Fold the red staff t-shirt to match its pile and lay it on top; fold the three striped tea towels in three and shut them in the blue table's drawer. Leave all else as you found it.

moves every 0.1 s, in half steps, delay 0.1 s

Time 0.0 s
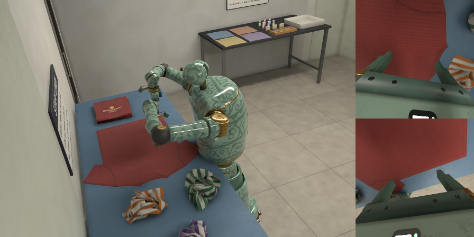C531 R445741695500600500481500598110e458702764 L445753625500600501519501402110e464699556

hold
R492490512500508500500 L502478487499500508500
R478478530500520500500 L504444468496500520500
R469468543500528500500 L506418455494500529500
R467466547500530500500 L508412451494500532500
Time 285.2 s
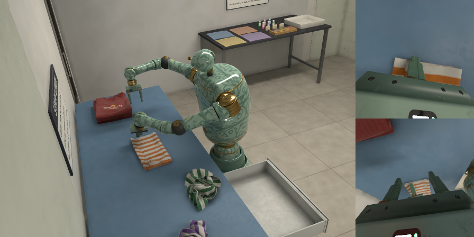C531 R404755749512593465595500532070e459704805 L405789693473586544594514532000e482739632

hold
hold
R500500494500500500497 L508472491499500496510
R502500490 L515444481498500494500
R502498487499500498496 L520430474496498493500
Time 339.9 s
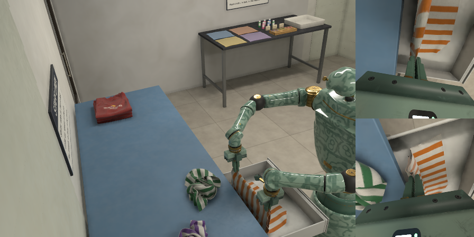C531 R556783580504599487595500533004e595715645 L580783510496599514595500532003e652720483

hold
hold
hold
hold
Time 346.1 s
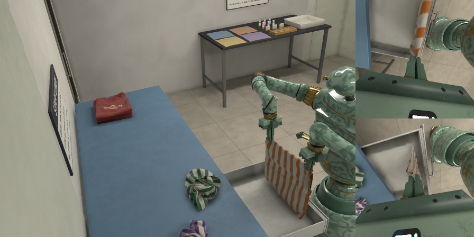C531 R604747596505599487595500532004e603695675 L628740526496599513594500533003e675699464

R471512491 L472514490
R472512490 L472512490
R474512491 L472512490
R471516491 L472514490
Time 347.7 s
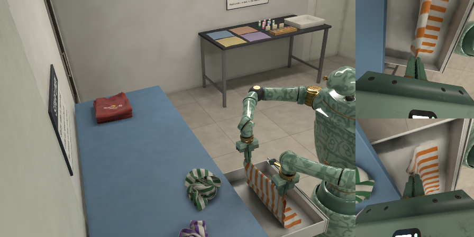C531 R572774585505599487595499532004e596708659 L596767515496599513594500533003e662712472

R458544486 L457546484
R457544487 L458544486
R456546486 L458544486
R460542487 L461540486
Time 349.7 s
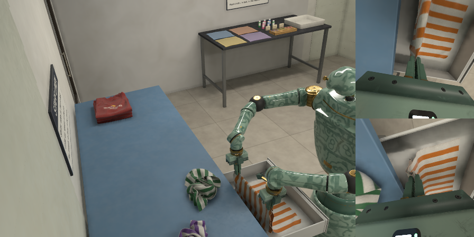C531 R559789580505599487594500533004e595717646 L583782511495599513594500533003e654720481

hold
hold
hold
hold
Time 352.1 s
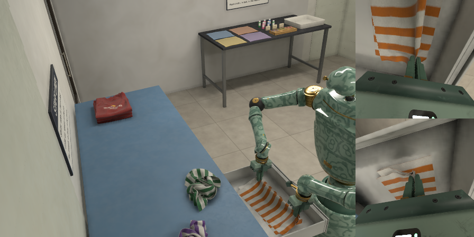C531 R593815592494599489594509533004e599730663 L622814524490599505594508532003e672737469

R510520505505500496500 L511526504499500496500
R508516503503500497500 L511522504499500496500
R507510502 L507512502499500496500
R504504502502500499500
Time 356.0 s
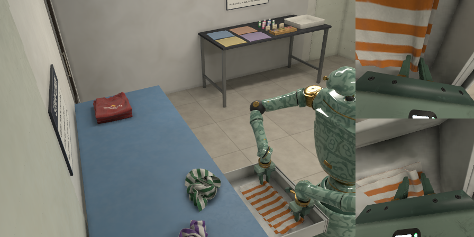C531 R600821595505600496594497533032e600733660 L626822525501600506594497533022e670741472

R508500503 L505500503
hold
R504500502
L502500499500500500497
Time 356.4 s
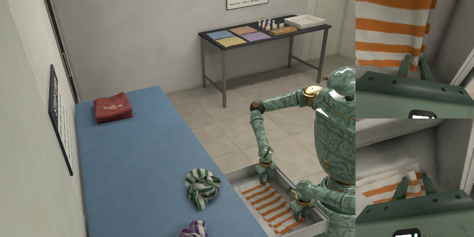C531 R601821595505600497594497533038e600733661 L627822526501600506594497533027e671741472

L500500500500500500509
L501500502
hold
hold
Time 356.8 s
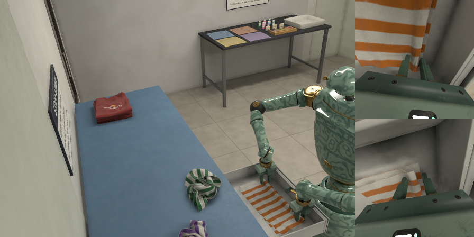C531 R602821595505600497594497533038e600733661 L627822526501600506594497533026e671741472

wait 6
R500478500498500501500 L500478500498502501500
R499454498498500504500 L499454498500502503500
R499442498498500504500 L497442500498500504500
R499442498497502503500 L497440500498500504503
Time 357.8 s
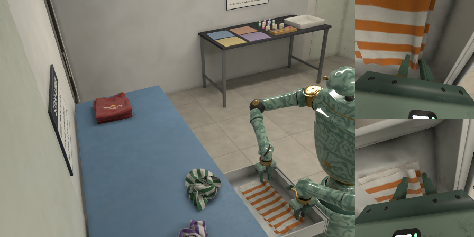C531 R601817595503600496594498533038e599731662 L626817526500600506595498532026e671738471

R491430492494500502500 L486430499501500504500
R481418487493500504497 L475418498504500507500
R477412486491500502500 L469412498505500509500
R477410486491500502500 L470412499507500508500
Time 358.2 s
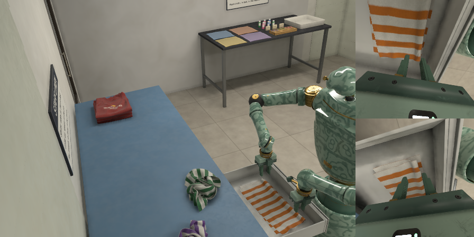C531 R599802594501600492595502533035e599723666 L623802525496600506595502532029e671731468

R477410486490500504500 L469412501507500508500
R476410484490500504500 L469412498507502508503
R476412484490500501500 L469412498507502508500
R477418486490500501497 L469418498504500507500
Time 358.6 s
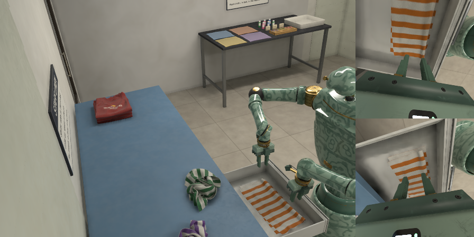C531 R594783591498599485594507532035e599714669 L617784525490599511595506532032e671722466

R485448492 L482448500502500506500
R496480498 L493480501
R502498499
hold
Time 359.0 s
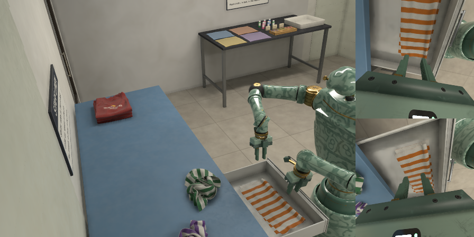C531 R591772589498598481594508532032e599709670 L613772525486598513594509532032e670717466

hold
hold
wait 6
B503500500
B507499499
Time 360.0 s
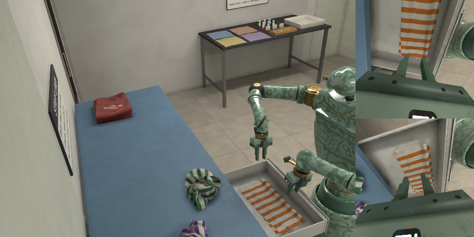C531 R591772589498598481594508532032e599709670 L612772525486598513594509532032e670717466

B511499499
L500500500 B514499499
B516499498
B519498498
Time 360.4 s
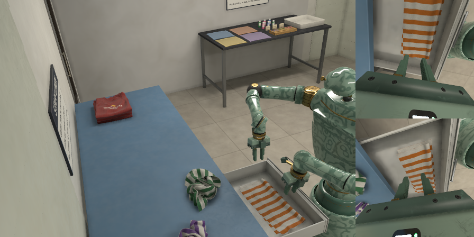C531 R587772588498598481594508532032e596709669 L608772524486598513594509531032e666717465

B521498498
B522498498
B523498498
B523498498
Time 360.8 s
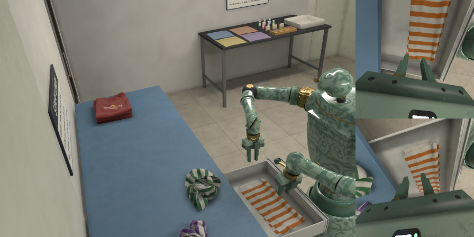C531 R578772587498598481595508531032e588709668 L600772523486598514595509531032e657717463

B523498498
B522498497
B520498498
B517498498
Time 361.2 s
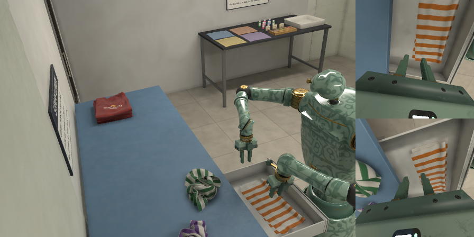C531 R569772585498598481595508531032e579709666 L590772521486598514595509530032e647717461

B515499499
B512499499
B509499499
hold
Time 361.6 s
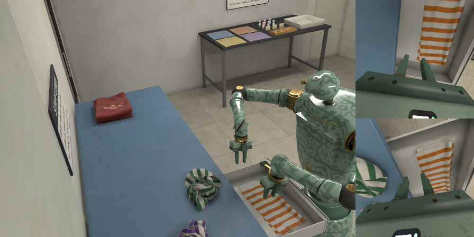C531 R562772584498598481595508530032e572709665 L583773520486598514595509530032e639717459

hold
hold
hold
hold
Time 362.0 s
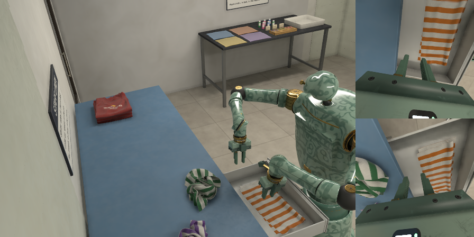C531 R562772584497598481595508530032e572709665 L582772520486598514595509530032e639717459

R477492499504486505500 L480492504493514501500
R455486497508472509500 L460486509489528502500
R444484496511466512500 L450484509486532502500
R442484495511464512500 L450484509486532502500
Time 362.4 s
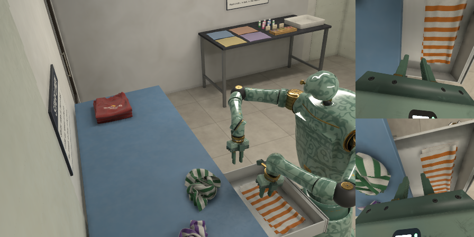C531 R557771584496598483591510539032e571707663 L578771521487599511597511520032e635715462

R444482493511464512500 L450484509486534502500
R445482495512466511500 L450484509487534503500
R444482496512466514500 L450484509486534505500
R444482496512466514500 L450482509486534505500
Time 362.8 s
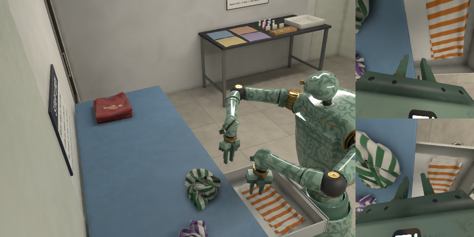C531 R545768583492599489577513562032e570703656 L567768523488599504599512494032e626709470

R445482495511466512500 L450484509486532502500
R444484493511466512500 L450482509486532502500
R444482493511466512500 L450484509486534502500
R445482495511464512500 L450482509486534505500
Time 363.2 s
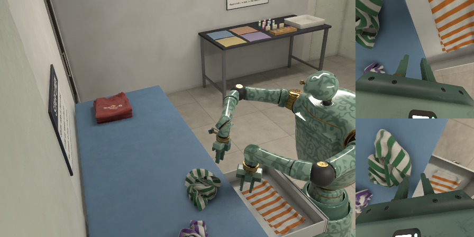C531 R533765581485599494558513581032e569699650 L556765525486599497594512469032e619704480

R445482495511464512500 L450484509486534505500
R442482495511466512500 L448482511486534505500
R442482495511466512500 L448484511486532502500
R444482493511466512500 L448484511486532502500
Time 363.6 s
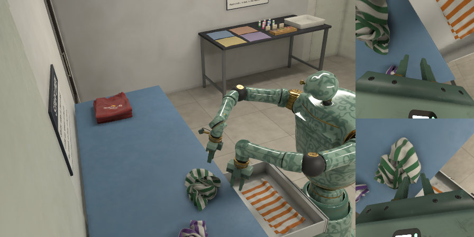C531 R520761580479598497534510593032e568697643 L545761527482598490583510446032e613701490

R444482493512466514500 L448482511487534503500
R445482492512466514500 L450482509486534505500
R445482492511464512500 L448482511486534505500
R448484492509468511500 L451484511487530503500
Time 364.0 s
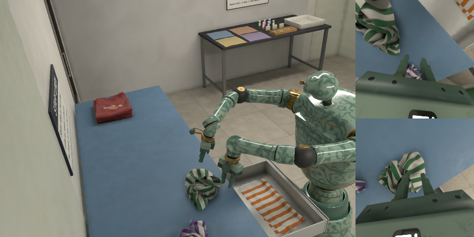C531 R508758579471596499509504599032e568697636 L534758529478596485568504426032e609700502

R468488496507480508500 L470490508491520502500
R489494499
R500496500500498503500
hold
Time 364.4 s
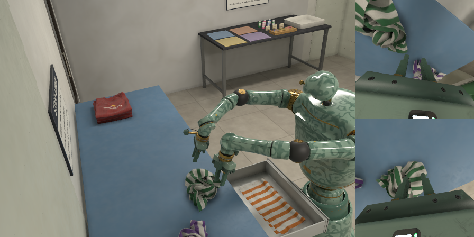C531 R501756578467594498493500600032e568697631 L527756530474595483556500417032e607700510

hold
hold
hold
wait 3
L505508509511496506500
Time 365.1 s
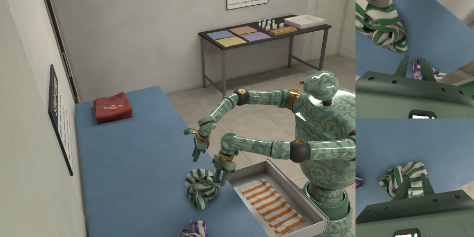C531 R501756578466594498493500600032e568697632 L527756530474595483556500417032e607700510

L513516518520492514500
L516518521527490519500
L515518524527490519500
L515518524527490519500
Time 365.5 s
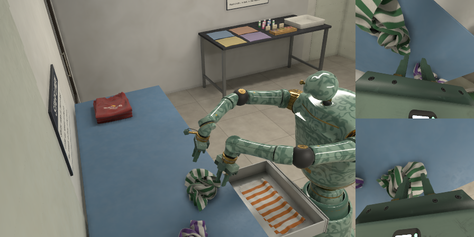C531 R501756578466594498493500600032e568697632 L529759533467594493559515421032e609702500

L515518524527490519500
L514516522527490519500
L514516522527490519500e521548455
L514516522527492519500
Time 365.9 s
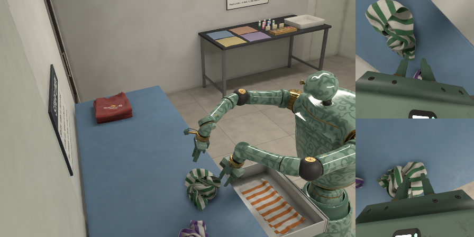C531 R501756578466594498493500600032e568697632 L532763538454588507561538430032e613708489

L516518521527492519500
L516516521527490519500
L516516521527490519500
L513514521527492519500
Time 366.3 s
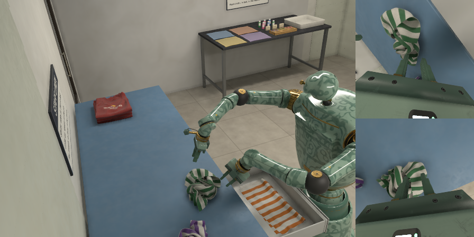C531 R501756578466594498493500600032e568697632 L535766542442579520559558444032e618719481

L513516521527492516500
L507524520526492512500
L500536518525494510500
L496540517524498509500
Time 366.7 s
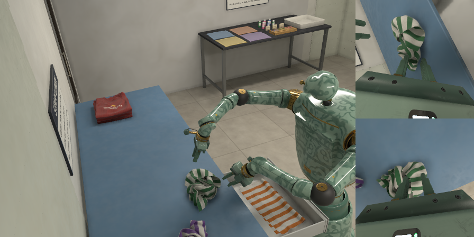C531 R501756578466594498493500600032e568697632 L537771547431565532554575462032e624734477

L496538514522498507500
L498522510514498504500
hold
hold
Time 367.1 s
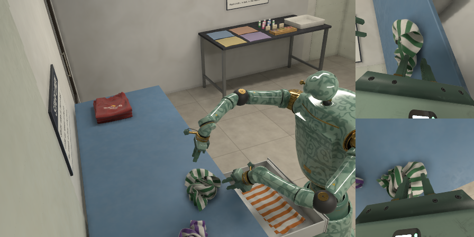C531 R501756578466594498493500600032e568697632 L536778549428558538551581473032e627741478

hold
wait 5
L498500501491512505500
L496500501482522510500
L494500500479526510500
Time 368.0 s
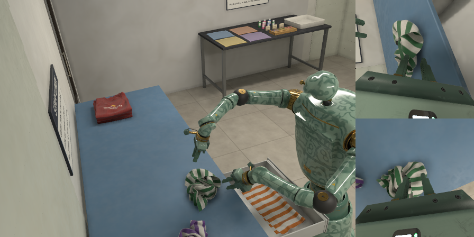C531 R501756578466594498493500600032e568697632 L536778550429558539549581469032e627741478

L496500501478526508497
L496502501477528510500
L497502500477528510497
L496500498478526508500
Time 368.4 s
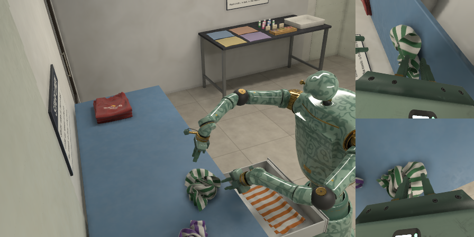C531 R501756578466594498493500600032e568697632 L535778550432559543535578448029e624734478

L496500498478526508500
L496500501478526508500
L496502501477528510500
L497502500477528510497
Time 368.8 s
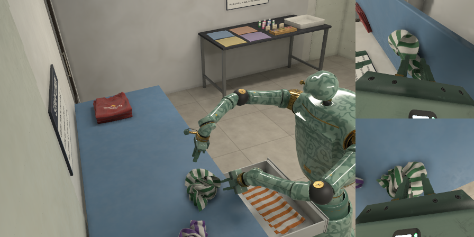C531 R501756578466594498493500600032e568697632 L533779550437562546519570431028e621728479

L497500500478526508500
L496500498478526508500
L494502500477528510500
L497502500477528510500
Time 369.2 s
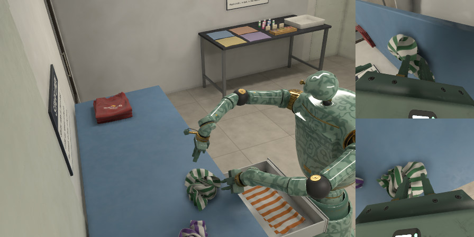C531 R501756578466594498493500600032e568697632 L532779549442566548499558419025e619722481

L497502500478526508497
L497500500478526508500
L496500498478526508500
L497500500487516506500
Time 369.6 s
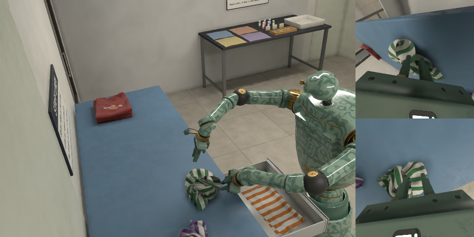C531 R501756578466594498493500600032e568697632 L531780549447570547477541412022e616719484

hold
hold
L502498499
hold
hold
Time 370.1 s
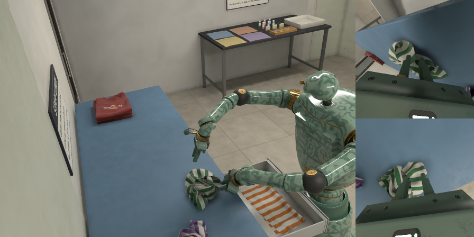C531 R501756578466594498493500600032e568697632 L531780549448571547472538412022e616719484

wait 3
L497504505
L494510511497502500500
L492512512
L492510509498500501500
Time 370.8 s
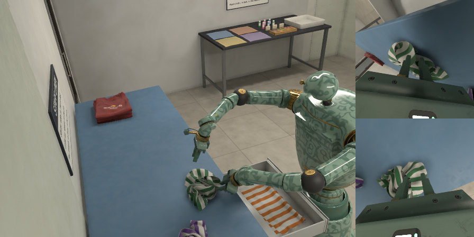C531 R501756578466594498493500600032e568697632 L530781551449572547471537412022e615720486

L492510509
L494510511
L494510511
L495510512
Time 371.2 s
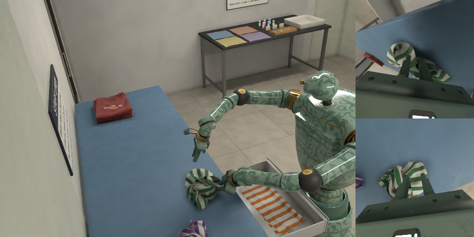C531 R501756578466594498493500600032e568697632 L528784553448572546471537411022e614722489

L494510511
L494508511
L497504508
hold
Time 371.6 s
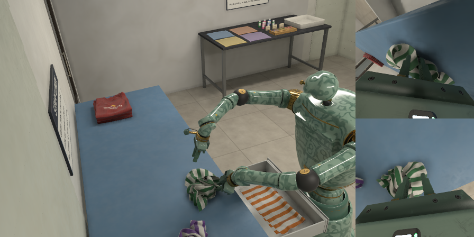C531 R501756578466594498493500600032e568697632 L527786555448572546471537411022e613724492

hold
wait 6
L500502500
L498504501
L497506503
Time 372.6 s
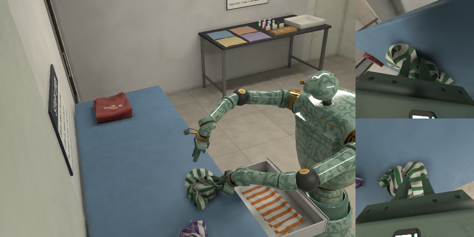C531 R501756578466594498493500600032e568697632 L526787555448572546471536411022e613724493

L495504504
hold
hold
L502500499500498500497
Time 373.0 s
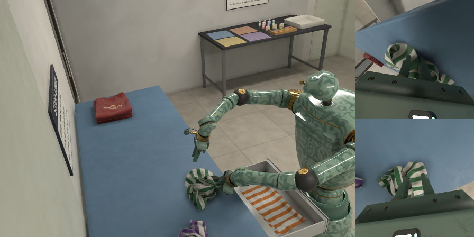C531 R501756578466594498493500600032e568697632 L526787556448572546471537411022e612725494

L502500499500498500492
L500498500500500500500
hold
hold
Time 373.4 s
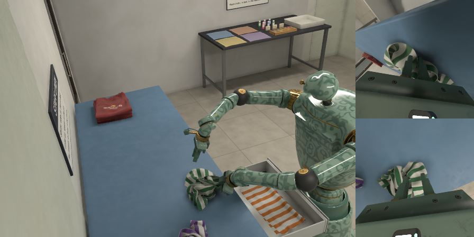C531 R501756578466594498493500600032e568697632 L525787555448572546472537411014e612725494

hold
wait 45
L503498500500500500493
L503498500500500500493
L500498500500500500505
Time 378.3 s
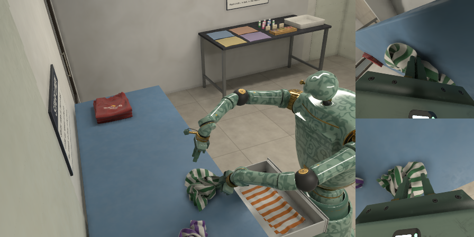C531 R501756578466594498493500600032e568697632 L526787555448572546472537411004e612725494

hold
L501500502500500500495
hold
hold
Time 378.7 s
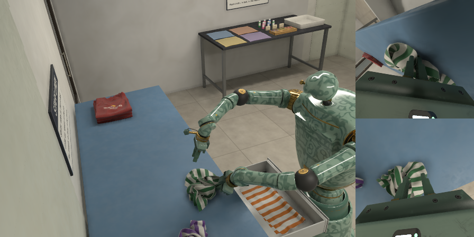C531 R501756578466594498493500600032e568697632 L526788555448572546472537411003e612725494

hold
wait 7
R504494505500502497500 L505484496506490492500
R505490509499504496500 L508468493512478484500
R508486512499506496500 L508460493514474480500
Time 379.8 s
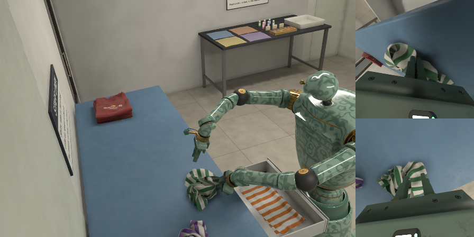C531 R501756578467594498493500600032e568697632 L526787555448572546475539411003e612725493

R509486513502506496497 L508462493514474480500
R508486512502504496500 L508462493514474480500
R506488510500504494500 L509464492514474480500
R508486512499504496500 L509464495514474480500
